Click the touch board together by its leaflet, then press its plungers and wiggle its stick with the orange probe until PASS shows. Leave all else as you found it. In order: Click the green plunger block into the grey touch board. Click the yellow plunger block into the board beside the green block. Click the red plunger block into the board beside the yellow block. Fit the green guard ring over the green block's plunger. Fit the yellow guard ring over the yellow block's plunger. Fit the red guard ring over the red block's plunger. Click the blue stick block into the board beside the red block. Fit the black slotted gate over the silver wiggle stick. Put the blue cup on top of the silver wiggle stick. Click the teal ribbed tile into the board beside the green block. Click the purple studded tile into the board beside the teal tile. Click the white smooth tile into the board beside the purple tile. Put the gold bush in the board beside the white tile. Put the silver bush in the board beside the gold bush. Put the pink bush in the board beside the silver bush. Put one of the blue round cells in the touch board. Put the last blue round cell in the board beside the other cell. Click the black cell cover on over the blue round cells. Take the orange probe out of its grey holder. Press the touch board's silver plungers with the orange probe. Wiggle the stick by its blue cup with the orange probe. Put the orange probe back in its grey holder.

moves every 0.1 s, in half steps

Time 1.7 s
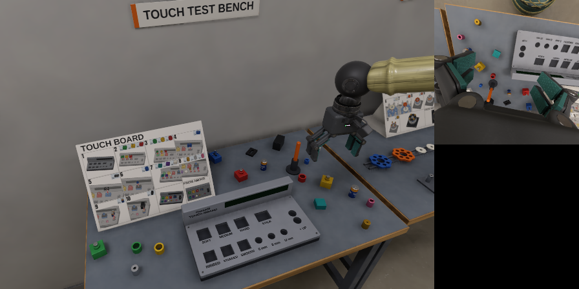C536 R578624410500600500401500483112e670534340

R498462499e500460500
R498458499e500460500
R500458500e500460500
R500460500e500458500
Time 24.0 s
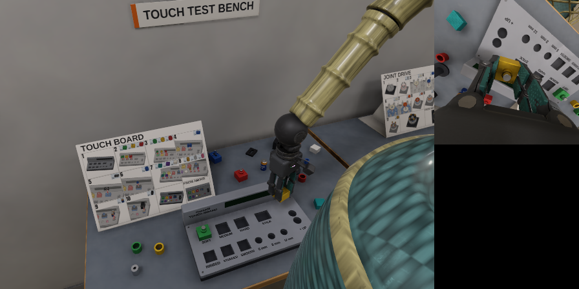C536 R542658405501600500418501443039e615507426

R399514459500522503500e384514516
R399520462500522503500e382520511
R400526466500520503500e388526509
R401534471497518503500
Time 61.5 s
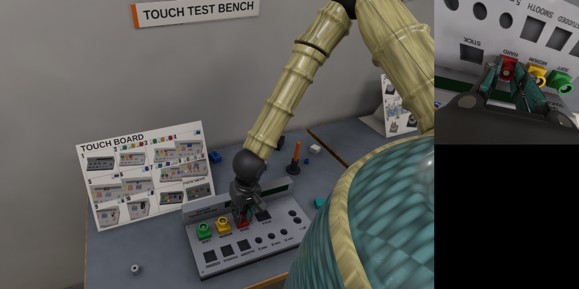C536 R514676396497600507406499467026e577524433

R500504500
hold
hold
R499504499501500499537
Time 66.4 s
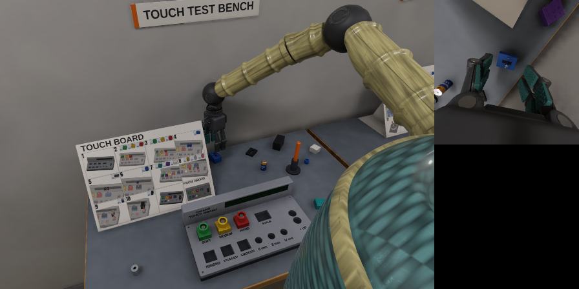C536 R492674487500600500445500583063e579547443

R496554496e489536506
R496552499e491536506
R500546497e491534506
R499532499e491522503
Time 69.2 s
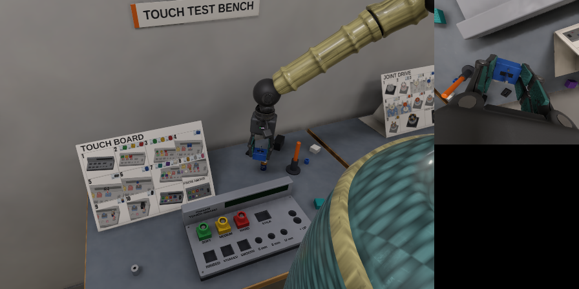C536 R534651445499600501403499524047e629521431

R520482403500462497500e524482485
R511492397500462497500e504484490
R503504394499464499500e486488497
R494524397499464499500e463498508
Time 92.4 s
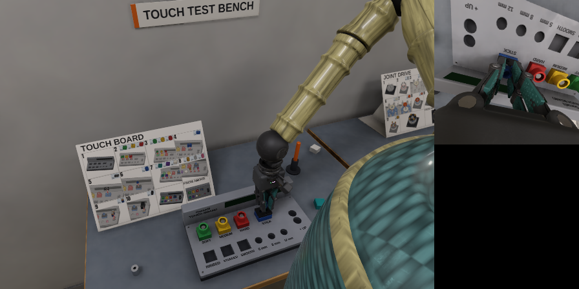C536 R533670403500600500406500467015e606523436

R499516499
R500518500e498520510
R500518500e498520510
R501516499e497514506
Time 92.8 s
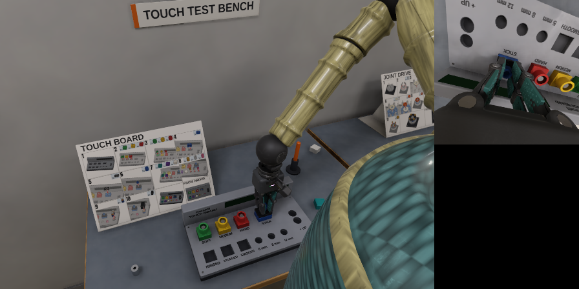C536 R533673403500600500406500467016e605526437

hold
hold
hold
R500502500
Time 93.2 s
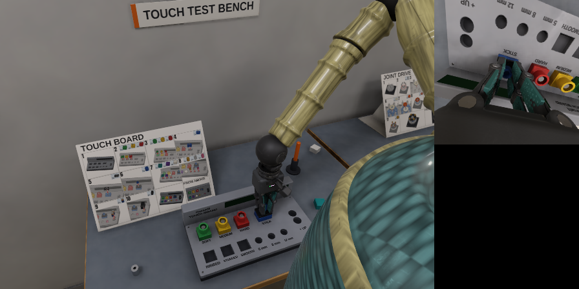C536 R533673403500600500406500467015e605526437

R500496500
hold
hold
R500496500503500500533
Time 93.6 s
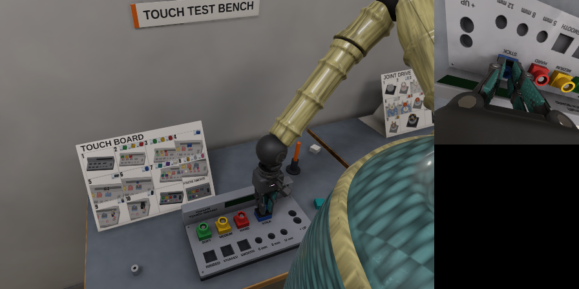C536 R533673403500600500406500467015e606526437

hold
R499496499500500500500
hold
R500496500
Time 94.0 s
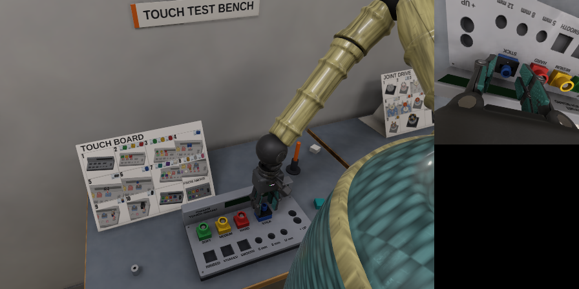C536 R533672403500600500406500467049e605525437

R507476501
R516454504500502500500
R539444512500506500500e574462475
R568450521500512500500e606468471
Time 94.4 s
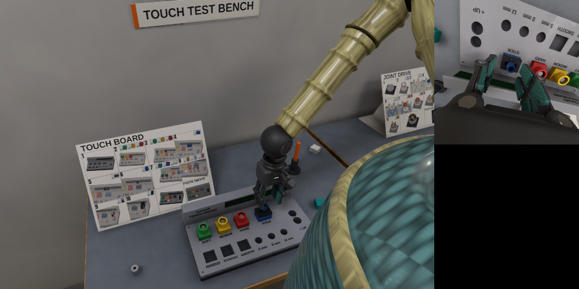C536 R537664404500600500405500469049e615519433

R586464528500516500500e621482469
R594478534499518499500e623494466
R599492532500518497500e621506466
R597506531501518499500e614514465
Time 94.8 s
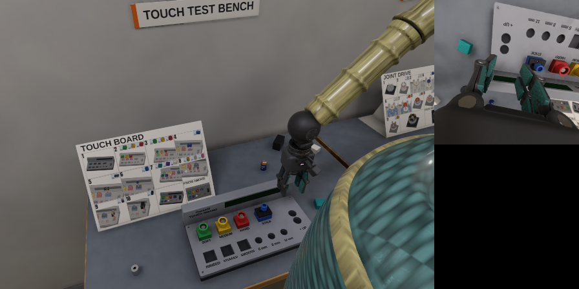C536 R556659411499600500402499481049e642518426

R594520531501520499500e605524467
R594530531500520497500e595532469
R589544531500518497500e582538476
R579554526500516497500e562542484
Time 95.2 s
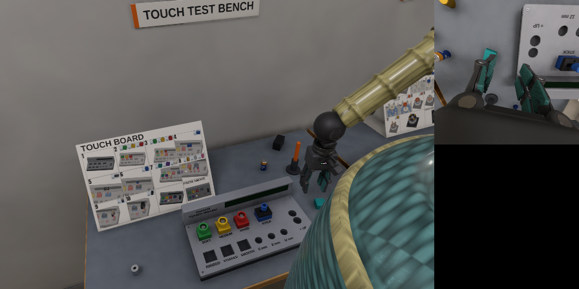C536 R576665417499600500400499495049e664525419

R563560522501514499500e544542493
R546560516501510499500e525540503
R528550509500506497500e507532510
R513538504
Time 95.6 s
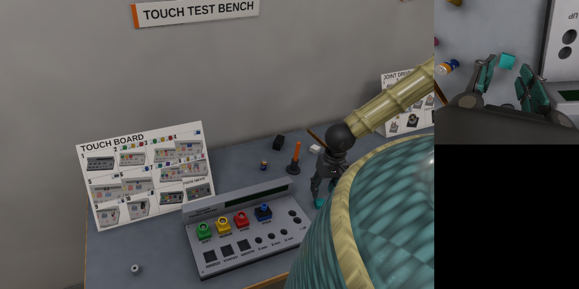C536 R587677421500600499400500503049e671534419

R503522500
R500508500
hold
R499500499
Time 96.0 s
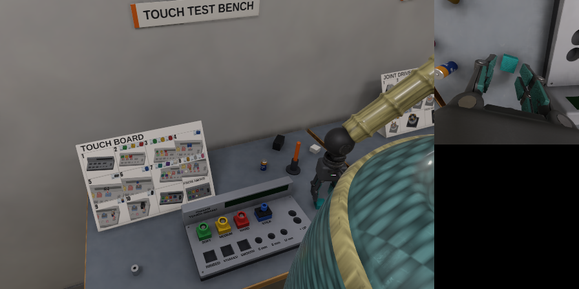C536 R587680421500600499400500503049e670535420

hold
hold
hold
hold
hold
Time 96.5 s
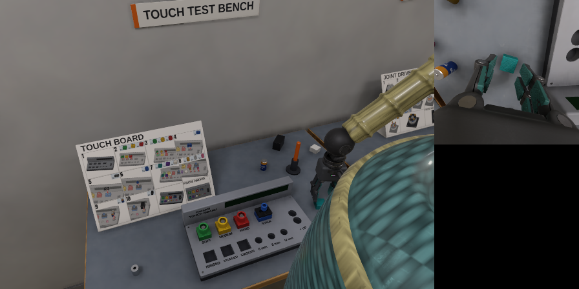C536 R587680421500600500400500503049e669535420

R497512494
R493524490
R494530491
R499530496
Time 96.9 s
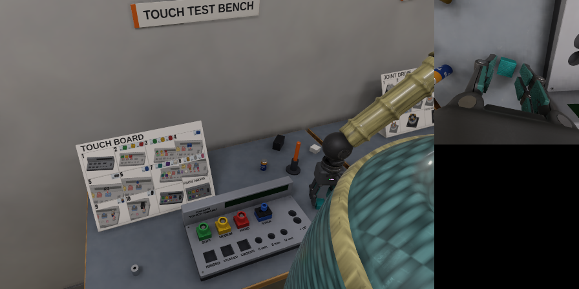C536 R586685419500600499400500503049e667538423

R500520497501498501500
hold
hold
hold
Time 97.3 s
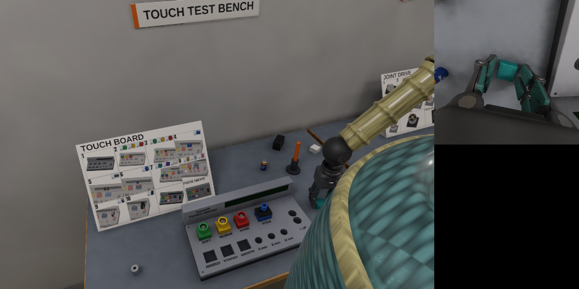C536 R587687419500600500400500502049e666540424

hold
hold
R500498500500500500460
R500498500500500500460
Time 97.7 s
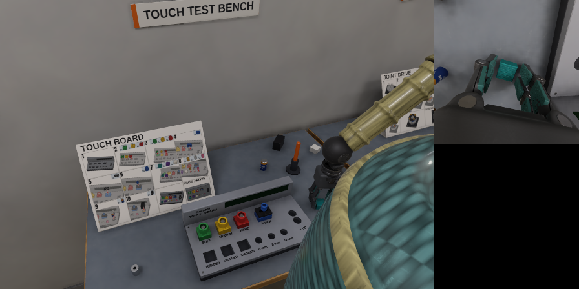C536 R587687419500600500400500502048e666540424

R499500499500500500460
R499500499500500500467
hold
hold
R497484500
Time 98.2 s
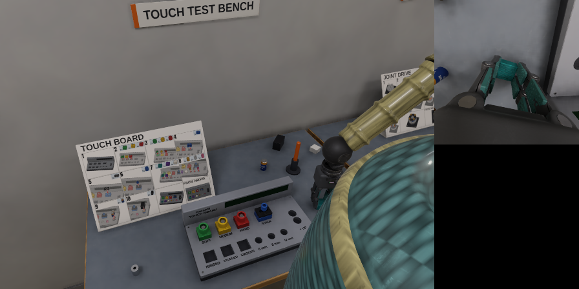C536 R586687419500600500400500502033e667540424

R494454497e514474480
R479430487e504458479
R455422474501496499500e479450493
R431430464500492497500e446450511
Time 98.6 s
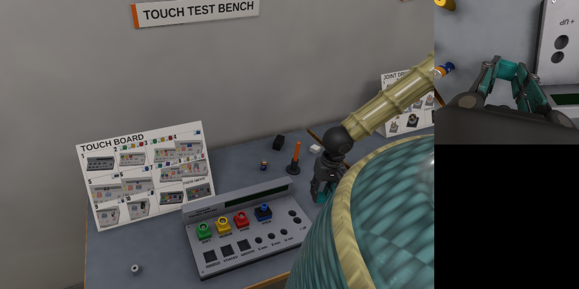C536 R582674417499600501400499501033e667532421

R416444457499490499500
R410458451499490501500
R406466447499490501500e399470534
R402474445499490501500e386478535
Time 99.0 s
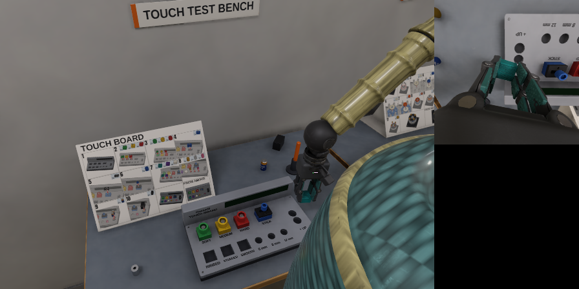C536 R563664407500600501400501494033e647523427

R399482445499488501500e378482533
R399488445499488501500e377488528
R399492445499488501500e372494524
R399498445499488501500e371500520
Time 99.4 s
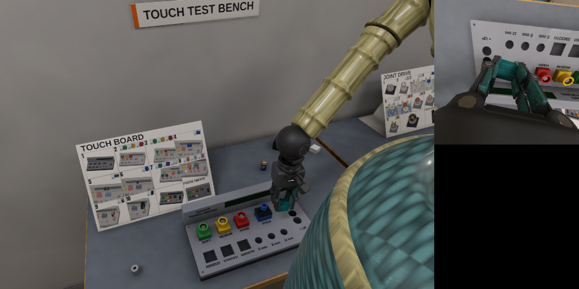C536 R542661395501600501401501485033e619519433

R399502445500488503500e370504513
R399508445499488504500e373510507
R397512444497488503500e373516501
R400516444499488501500e374522497
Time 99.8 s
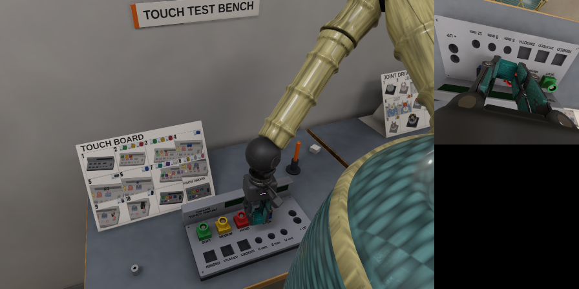C536 R521662384501600500403501476033e590520434

R402520445499490501500e377526492
R402526445499490501500e380532489
R403532447500490503500e384538485
R413534451500494503500e397540483
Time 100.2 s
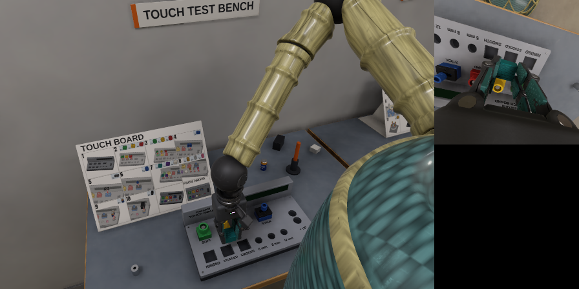C536 R501667372501600501405501469033e563527431

R427538460499496501500e412542485
R448538473e436538489
R470536484e460534497
R487528493
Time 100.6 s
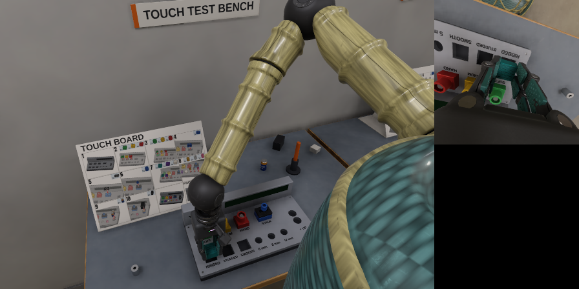C536 R489675366501600500405501467033e549535429

R496516499
R499506499
hold
hold
hold
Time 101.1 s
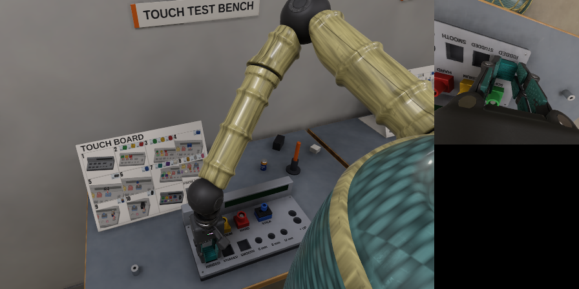C536 R488677366500600500406500467033e547536429

R501506501500498500500
R504510504
R503514503
R501516501
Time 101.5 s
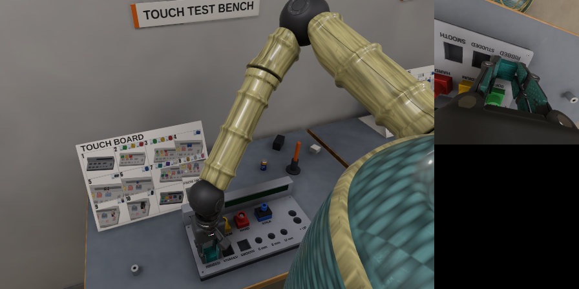C536 R489680366500600500406500466033e547537429

R500518500
R499522499
R499512499
hold
hold
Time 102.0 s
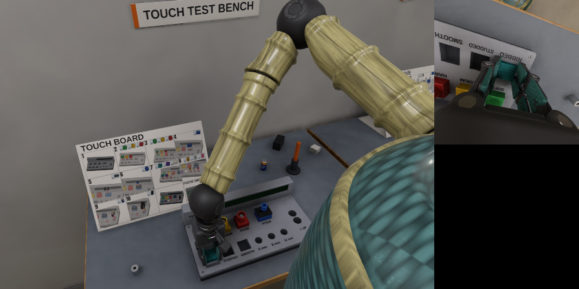C536 R489682367500600500406500466033e546539429

R499504499500500500516
hold
hold
hold
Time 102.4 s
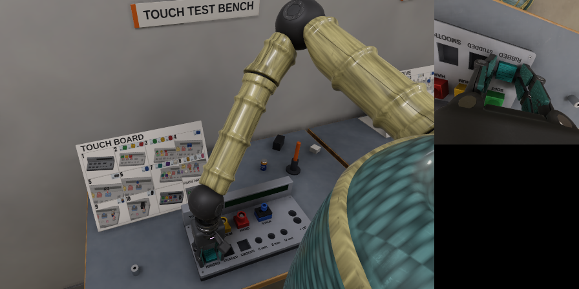C536 R489683366501600500406501466049e545540429

R499484504
R494456511500498500500e527470502
R484432527501494501500e542454503
R475424546501490501500e549448502
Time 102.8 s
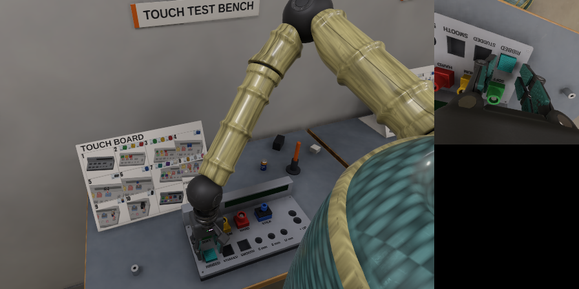C536 R487675369500600501407500464049e550534429

R470424560501488501500e555452505
R470426569501486501500e557462506
R469428575501484501500e555470508
R471432576501482501500e552476508
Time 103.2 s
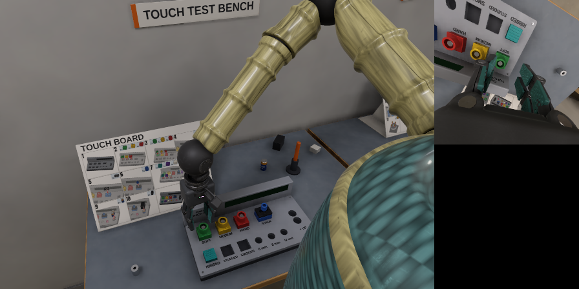C536 R481658384498600502411499455049e562525430

R471434576503482503500e549484508
R471434579503480503500e549488508
R472438580503480503500e548492509
R472438583503480503500e542496509
